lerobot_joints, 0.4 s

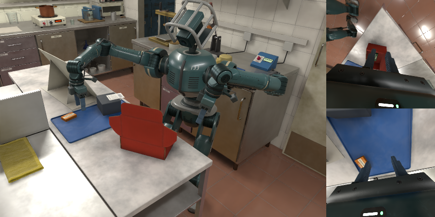R joints 122 54 -124 79 -71 86 41, 513 -392 111, 1 0 -100, 38 93 1, 58. L joints 117 53 -95 93 -63 94 -38, 469 234 217, 5 -26 -97, 99 15 1, 28. Torso joints 344. Base. Camera 1304 500 751, -77 -40 -50, -48 88 3
{"right_j1.pos": 121.5, "right_j2.pos": 54.4, "right_j3.pos": -123.7, "right_j4.pos": 79.1, "right_j5.pos": -71.1, "right_j6.pos": 86.0, "right_j7.pos": 41.1, "right_grip.pos": 53, "left_j1.pos": 117.3, "left_j2.pos": 52.9, "left_j3.pos": -95.1, "left_j4.pos": 92.9, "left_j5.pos": -63.3, "left_j6.pos": 93.5, "left_j7.pos": -38.2, "left_grip.pos": 26, "t1.pos": 343.5, "forward.pos": 0.0, "left.pos": 0.0, "turn_left.pos": 0.0}

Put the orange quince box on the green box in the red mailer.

{"right_j1.pos": 119.5, "right_j2.pos": 56.3, "right_j3.pos": -122.3, "right_j4.pos": 71.9, "right_j5.pos": -72.8, "right_j6.pos": 87.9, "right_j7.pos": 66.3, "right_grip.pos": 53, "left_j1.pos": 117.3, "left_j2.pos": 52.9, "left_j3.pos": -95.1, "left_j4.pos": 92.9, "left_j5.pos": -63.3, "left_j6.pos": 93.5, "left_j7.pos": -38.3, "left_grip.pos": 26, "t1.pos": 343.3, "forward.pos": 0.0, "left.pos": 0.2, "turn_left.pos": 0.0}
